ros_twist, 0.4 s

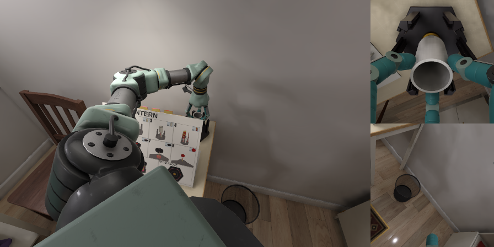R 380 -261 417, 34 78 -52, 92 -39 2, 142, tips 0 -82 147, 71 41 147, -71 41 147. L 488 499 125, 0 0 -100, 79 62 0, 41, tips 0 28 146, 26 -15 146, -24 -14 146. Base. Head 52 47. Camera 74 64 715, 41 54 -73, 79 -61 0

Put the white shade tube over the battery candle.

right_twist: {linear: {x: 0.000, y: 0.000, z: 0.000}, angular: {x: 0.00, y: 0.00, z: 0.00}}
right_gripper: {position: 0.142}
right_thumb: {thumb_x: 0.000, thumb_y: 0.000, thumb_z: 0.000}
right_index: {index_x: 0.000, index_y: 0.000, index_z: 0.000}
right_middle: {middle_x: 0.000, middle_y: 0.000, middle_z: 0.000}
left_twist: {linear: {x: -0.001, y: 0.000, z: -0.049}, angular: {x: 0.00, y: 0.00, z: 0.00}}
left_gripper: {position: 0.026}
left_thumb: {thumb_x: 0.000, thumb_y: 0.000, thumb_z: 0.000}
left_index: {index_x: 0.000, index_y: 0.000, index_z: 0.000}
left_middle: {middle_x: 0.000, middle_y: 0.000, middle_z: 0.000}
cmd_vel: {linear: {x: 0.000, y: 0.000}, angular: {z: 0.000}}
head: {pan: 0.00, tilt: 0.00}
